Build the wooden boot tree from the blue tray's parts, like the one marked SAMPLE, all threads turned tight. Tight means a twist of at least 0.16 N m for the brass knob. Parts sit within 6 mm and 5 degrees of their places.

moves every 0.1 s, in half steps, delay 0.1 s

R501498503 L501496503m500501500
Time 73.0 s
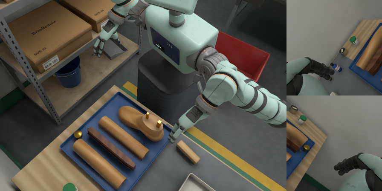C556 R474662409500600500424500435081t513490603i518589604m503590605e442621480 L539662323500600500576500565081t513510603i518411604m503410605e621656337

L496502499t500495501i500505501m500505500
L488514496
L479532485503502502500i500505501m500505500
L471552468507504505500t500494500i500505500m500505500
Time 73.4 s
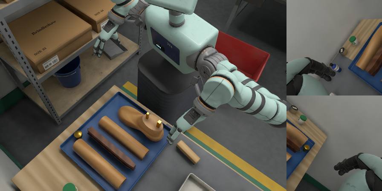C556 R474662409500600500424500435081t513490603i518589604m503590605e442621480 L536666321499600501576500564078t513506604i518416605m504415605e620655336

L471564453513506506500t500497500i500503500m500501500
L476566447518510510500t500489501i500506501m500503500
L472558456514504507500t500499500i500501500
L464544478508494503500t500491501i500505501m500504500e480486491
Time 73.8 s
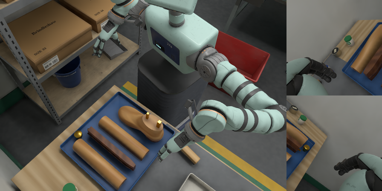C556 R474662408500600500424500435081t513490603i518589604m503590605e442621480 L530679311495599512580497560067t513499605i518421606m504418605e620660335

L455534495502486501500t500503499i500499499m500501500e465498480
L444530507496482499500
L428532513492482497500
L413536517491484496500t500502500
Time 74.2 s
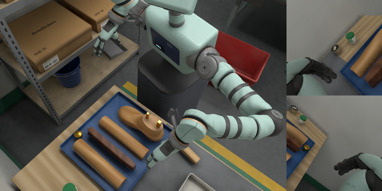C556 R474662409500600500424500435081t513490603i518589604m503590605e442621480 L517689310495599511571496570067t513500604i518421605m504420605e608664328

L403540520491488496500
L402540522491490496500
L402542522491492499500
L403546520491496499500
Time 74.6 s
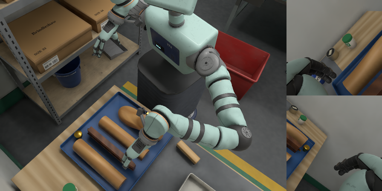C556 R474662409500600500424500435081t513490603i518589604m503590605e442621480 L495699314498600505565498576068t513501604i518421605m504420605e583675322

L404548516492496497500
L405548514494496498500
L413546513
L425542509497498501500
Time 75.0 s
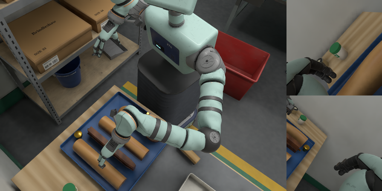C556 R474662409500600500424500435081t513490603i518589604m503590605e442621480 L475710316500600501564499577068t513501605i518421605m504420605e562683325

L445532506
L466518503
L486508503
L497502501
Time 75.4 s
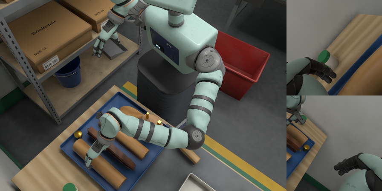C556 R474662409500600500424500435081t513490603i518589604m503590605e442621480 L466715317501600500563500578068t513501605i518421605m504420605e554686328

L502498501499500502500
hold
hold
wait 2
L503494502
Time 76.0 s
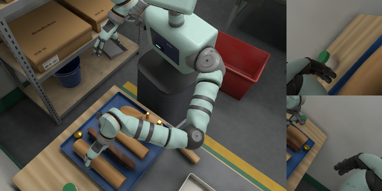C556 R474662409500600500424500435081t513490603i518589604m503590605e442621480 L466716317500600500563500578068t513501605i518421605m504420605e554686328

hold
hold
L501498503
L502506501
L502518501
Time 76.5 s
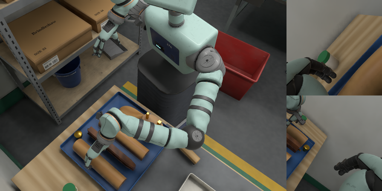C556 R474662409500600500424500435081t513490603i518589604m503590605e442621480 L466716317500600500563500578068t513501605i518421605m504420605e554686328

L502532501
L502542501500498500500
L502542501
L502538501t500497500i500504500m500503500
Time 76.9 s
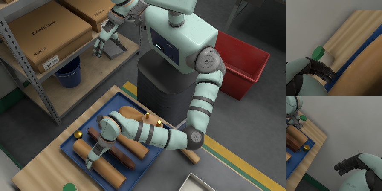C556 R474662409500600500424500435081t513490603i518589604m503590605e442621480 L466724317500600500562500578068t513501605i518421605m504420605e555691329

L502528501t500492500i500510500m500508500
L501516503t500488500i500513500m500512500
Lt500488500i500505500m500512500
Lt500494500i500498500m500512500
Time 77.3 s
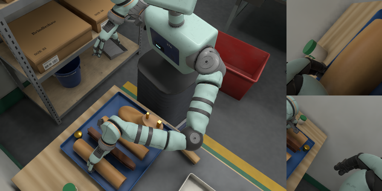C556 R474662409500600500424500435081t513490603i518589604m503590605e442621480 L466730317500600500562500578053t513494605i518429605m504428605e555693330

Lt500493500i500505500m500501500
L502500501t501478497i500515499m500506499
Lt503464491i499524496m500510497
Lt503461489i499525495m500512497
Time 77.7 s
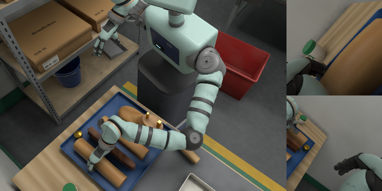C556 R474662409500600500424500435081t513490603i518589604m503590605e442621480 L466730317500600500562500578049t513491605i517430605m503430605e555693330

Lt503461488i499526494m500514496
Li500527494
L502496501m501514497
L502484501
L502468501
L502446501502500501500
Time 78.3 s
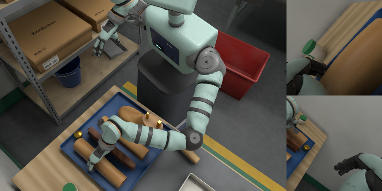C556 R474662409500600500424500435081t513490603i518589604m503590605e442621480 L466728317500600500562500578049t513491604i519430605m504430605e555692329

L503434502505498503500
L504446501505498503500
L504464498504500501500
L503482499
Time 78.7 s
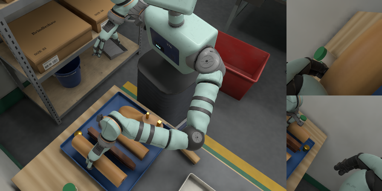C556 R474662409500600500424500435081t513490603i518589604m503590605e442621480 L466718317498600503562499579049t513491604i519430605m504430605e555687328

L502492501502500501500
hold
hold
R502494504 L503492502
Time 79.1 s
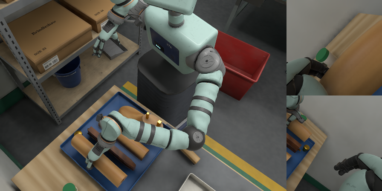C556 R474662409500600500424500435081t513490603i518589604m503590605e442621480 L466717316498600504562498579049t512491604i519430605m504430605e555687328

R504484505e505486506 L503480502e497492508
R505468506499500502500e513464514 L502462504499500502500e497474515
R505452506e516450516 L504446505t505461489e498458520
R505444506e517446517 L504440505e495454521
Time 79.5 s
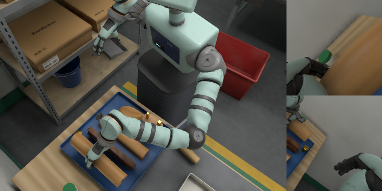C556 R474657409499600500424500435081t513490603i518589604m503590605e445613482 L466711316498600504562498579049t512491604i519430605m504430605e556682330

R502448504e515450513 L502444504e494458520
R500458500e510458510 L501456503e494462520
R497464498e510460507 L498462499e495464521
R498464499e509460508 L499462502e494466523
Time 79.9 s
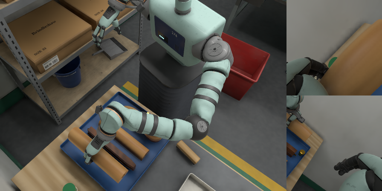C556 R475646409499600500424500435081t513490603i518589604m503590605e449602485 L467700317498600504562498579049t514491605i519430605m504430605e555672334

R499466502e507460507 L502466501e494470523
R499478502e505468503 L503478502e494478523
R500492500e500486500 L501494503e493496517
R500500500
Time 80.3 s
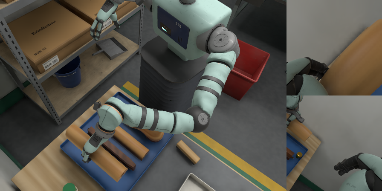C556 R474640409499600500424500435081t513490603i518589604m503590605e450595486 L466695316498600504562498579049t514491605i519430605m504430605e555668339

R498500499501500498500
hold
L503490502
R505494506 L507488505
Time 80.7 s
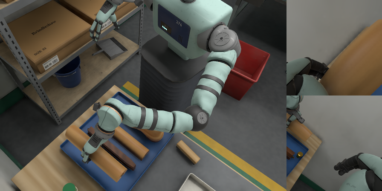C556 R474641408500600501424501435081t513490603i518589604m503590605e450596486 L466696316498600504562498579049t514491605i519430605m504430605e555669338

L514486507504500505500
R502496504 L524480512510500514500
L540468516516502526500
L556456517522502535500
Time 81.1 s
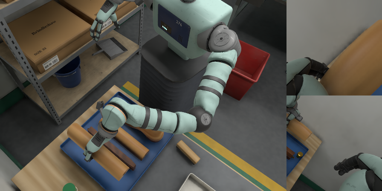C556 R474641409500600501424501435081t513490603i518589604m503590605e450596486 L469694318490599509562499578049t514491605i519430605m504430605e563671336

L564446520525502542500
L567442520525502544500
L567440520525502544500
L565438518526502543500
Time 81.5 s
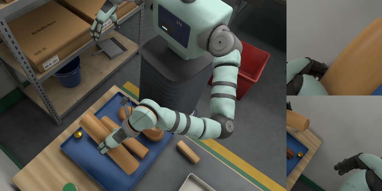C556 R474641409500600501424501435081t513490603i518589604m503590605e450596486 L482683322460588526563505578049t514491605i519430605m504430605e586676334

L565438518528504541500
L566438521530504540500e577526522
L568442528533504537500e571530527
L571450535534504536500e571534535
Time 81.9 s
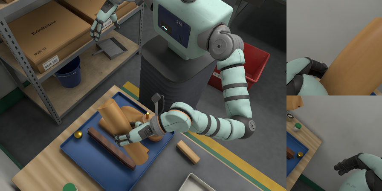C556 R474641409500600501424501435081t513490603i518589604m503590605e450596486 L496669327437564544562508578049t514491605i519430605m504430605e604681338

L572460543535504534500e569542545
L574470551536502532500e565552557
L573478556538502533500
L571482556535502534500
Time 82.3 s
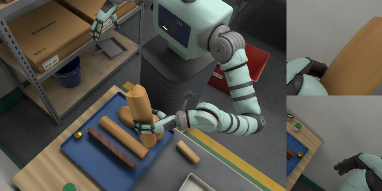C556 R474641409500600501424501435081t513490603i518589604m503590605e450596486 L512661337425533557562503579049t513491605i519430605m504430605e619692351

L563482549528502529500
L552484541523502523500
L536486529517502517500e513532548
L520488516509502511500
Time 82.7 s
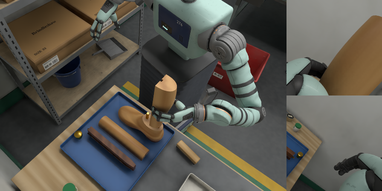C556 R474641409500600501424501435081t513490603i518589604m503590605e450596486 L523658345421507561562501579049t513491605i519430605m504430605e626699363

L509492508
L502496504502500501500
hold
hold
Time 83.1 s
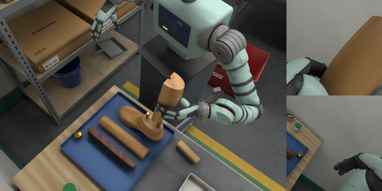C556 R474641408500600501424501435081t513490603i518589604m503590605e450596486 L526657347421501562562500579049t513491605i519430605m504430605e627702367

hold
hold
L499494504
L498494506
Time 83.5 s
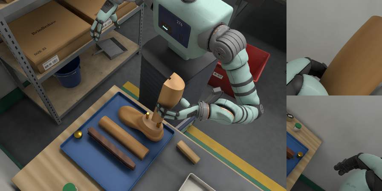C556 R474641409500600501424501435081t513490603i518589604m503590605e450596486 L526657347421500562562500579049t513491605i519430605m504430605e627702367

hold
hold
L501500503497500498500
L500504500496500495500
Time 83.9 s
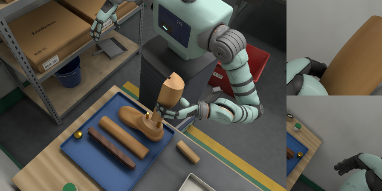C556 R474641409500600501424501435081t513490603i518589604m503590605e450596486 L526657348421500562562500579049t513491605i519430605m504430605e627702367

L498508499496500492500
L498512499496500492500
L500514500496500495500
L501518503
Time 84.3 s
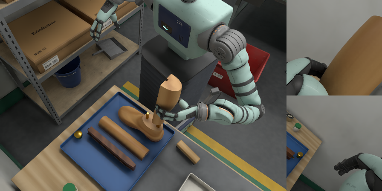C556 R474641409500600501424501435081t513490603i518589604m503590605e450596486 L525660347422506562562499579049t513491605i519430605m504430605e628701366

L499524504
L501528503
L501530503
L501532503
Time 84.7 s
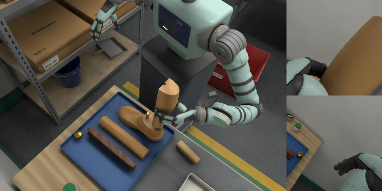C556 R474641409500600501424501435081t513490603i518589604m503590605e450596486 L525667347422507562562499579049t513491605i519430605m504430605e628704371

L501524503e492518519
L501514503
L501504503
hold
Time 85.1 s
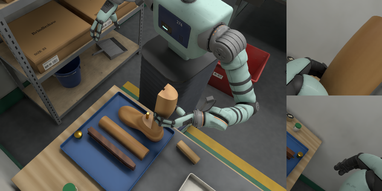C556 R474641409500600501424501435081t513490603i518589604m503590605e450596486 L525672347422507562562499579049t514491605i519430605m504430605e627707374

L501498503
hold
L501496503
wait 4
L501496503
hold
hold
Lt504462489i498525494
Lt502481498i499512499m500507499
Lt500501500i501500500m500500501
Li501499500m500499500
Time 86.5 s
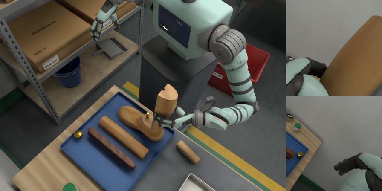C556 R474641409500600501424501435081t513490603i518589604m503590605e450596486 L525672347422507562562499579051t513493605i519430605m504429606e627707374

Lt500501500i500498500m500498500
Lt500501500i500498500m500498499
Lt500502500i500497500m500497500
Lt500508499i500492500m500492500
Lt500505500i499494500m499494500
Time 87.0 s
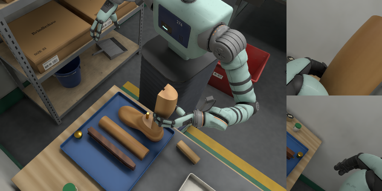C556 R474641409500600501424501435081t513490603i518589604m503590605e450596486 L525672347422507562562499579060t513497604i519425605m504424605e627707374

Lt500502500i499498500m499498500
Lt500501500i499500500m499500500
L506498499i500499500
L516496491i500499500m500499500
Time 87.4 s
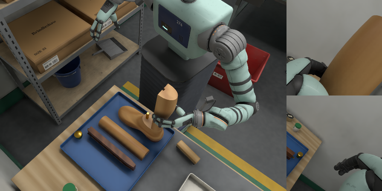C556 R474641409500600501424501435081t513490603i518589604m503590605e450596486 L526672346422507562562499579066t513500604i518421605m503422605e627707374

R502504497t500505501i500495501m500495500 L531494480
R505516489498500499500 L547494467
R511536474497500498500i500495501m500495500 L553494462503500499500
R517556454494500498500t500506500i500495500m500495500 L551494465505500496500t500498500
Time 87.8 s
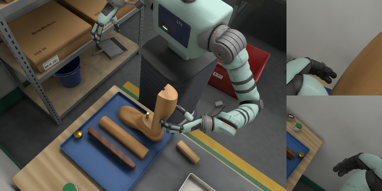C556 R475645405501600500424501435078t513494604i518584605m503585605e449597482 L535671340422507562562499579067t513500604i518421605m503421605e632703375

R521570442489502495500m500495500 L539494471505500496500t500496500i500501500m500501500e514488497
R525576439486504493500t500506501i500497500m500498500 L524496483t500490501i500506501m500503500
R523580438483504493500t500517501i500490501m500494500 L513496495t500496500i500502500m500501500
R523582436483504493500t500499500i500500499m500499500 Lt499502500m500502500
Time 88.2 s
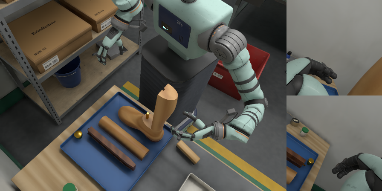C556 R481663391505599491423498437063t513503605i518578606m503580605e448606466 L541671335422507562562496579058t513494605i518425606m503423605e634702375

R518582435486502493500t500496499i500502499 L501496503m500501500
R514582434490500493500
R509584431495496494500i500502500 Lt500501500
R505584430496494495500
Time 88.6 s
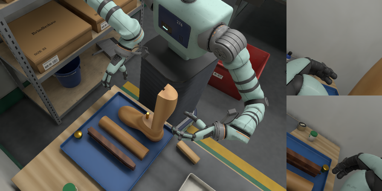C556 R484682375511598485423499436068t513500604i518579605m503580605e449620451 L541671335422507562562496579062t513498605i518423605m503423605e634701375

R502582433496490495500
R500584434498484496500e510586461
R501584435496480495500
R503582436495478494500
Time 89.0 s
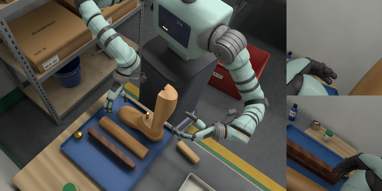C556 R485701360516598486430501428068t513499604i518580605m503580605e452638442 L541671335422507562562496579062t513498605i518423605m503423605e634702374

R504574442493482495500
R505564450494490498500
R505548465496496499500
R503530478496498499500
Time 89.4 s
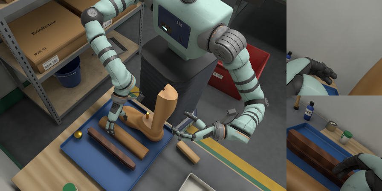C556 R486716348520597485437501422068t513499604i518580605m503580605e458651436 L541671335422507562562496579062t513498605i518423605m503423605e634702375

R500514490
hold
hold
R501496503
hold
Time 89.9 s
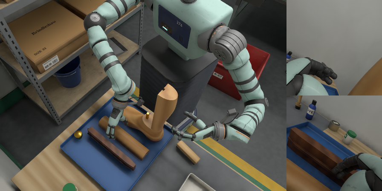C556 R487718347520597484437500422068t513499604i518580605m503580605e459653436 L541671335422507562562496579062t513498605i518423605m503423605e634702375

hold
hold
R499494504
R499492504
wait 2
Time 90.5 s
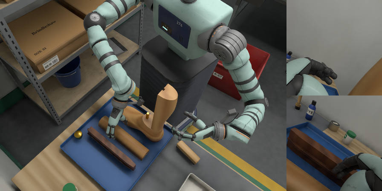C556 R486717347520597484437500422068t513499604i518580605m503580605e459653436 L541671335422507562562496579062t513498605i518423605m503423605e634702375

hold
R504506501
R506516499
R507526497
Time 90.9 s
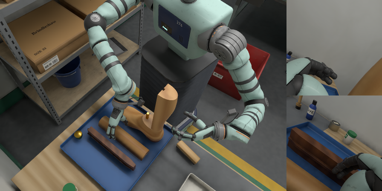C556 R487719346520597484437500422068t513499604i518580605m503580605e460654435 L541671335422507562562496579062t513498605i518423605m503423605e634702375

R509532497
R509532497
R507528497t500504500i500496500m500497500
R504518501t500509500i500491500m500492500
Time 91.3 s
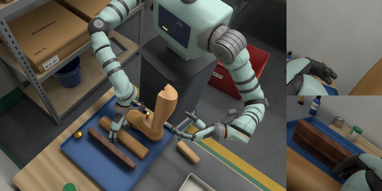C556 R489727345520597484437500422067t513500604i518579605m503579605e463659434 L541671335422507562562496579062t513498605i518423605m503423605e634702375

R503510502t500513500i500487500m500488500
Rt500513500i500487500m500488500
Rt500507500i500496500m500488500
R501498503t501513499i500492499m500497499
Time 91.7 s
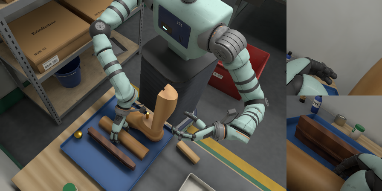C556 R489729345520597484437500422050t513507604i518569605m504570606e464661434 L541671335422507562562496579062t513498605i518423605m503423605e634702375

Rt502529495i499484498m500494498
Rt503540489i499476495m500490497
Rm500489497
Rt503539488i500474494m500486497
hold
R501496503
R501480503
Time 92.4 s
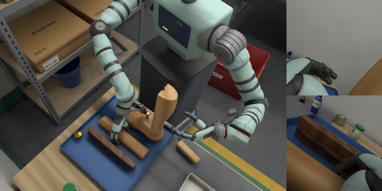C556 R489728345520597484437500422048t513509605i518569605m503570605e464661434 L541671335422507562562496579062t513498605i518423605m503423605e634702374

R503460502501502498500
R505434506505508489500
R508416510509516477500e487462505
R508418513513526468500
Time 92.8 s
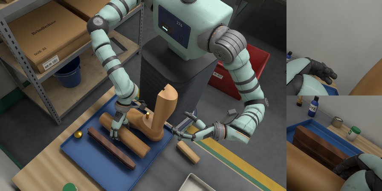C556 R491716346528595486433509427048t512509605i518569605m503570605e461653434 L541671335422507562562496579062t513498605i518423605m503423605e634702375

R510432514517532461500
R513440514520534458500
R511444515520536458500
R513446516520536458500
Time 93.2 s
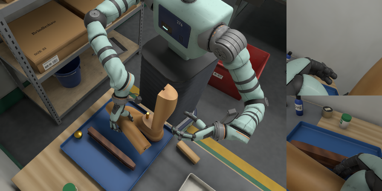C556 R493705348549586488424536446048t512509605i518569605m503570605e460649435 L541671335422507562562496579062t513498605i518423605m503423605e634701375

R513448516521538459500
R515448517522538462500
R515450517522538462500
R514450515525538461500
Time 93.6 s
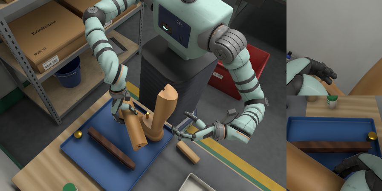C556 R498692351571568482430569480048t512510605i518569605m503570605e459646435 L541671335422507562562496579062t513498605i518423605m503423605e634701375

R514450515525538464500
R516448516527540465500
R515448517528540466500
R516448516529538469500e505500496
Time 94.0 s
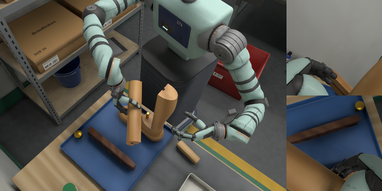C556 R501681354581552471451586515048t512510605i518569605m503570605e459644435 L541671335422507562562496579062t513498605i518423605m503423605e634701375

R517448514529536469500
R517448514532536468500t505539488
R517448514533536470500
R518450513535534471500
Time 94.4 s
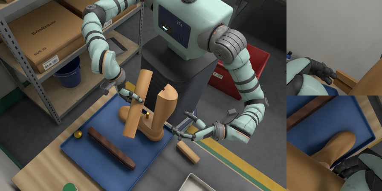C556 R505670356582541459480586547048t513510605i519569605m503570605e460644435 L541671335422507562562496579062t513498605i518423605m503423605e634701375

R519452511535534471500
R518456510538532470500
R519460508539528469500
R519464504540524467500
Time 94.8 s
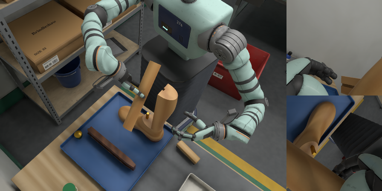C556 R509661357579536450514569571048t514510605i519569605m503570605e462643433 L541671335422507562562496579062t513498605i518423605m503423605e634701375

R519470501541520465500
R520480499541518465500
R518488498541518465500
R516494499539520464500
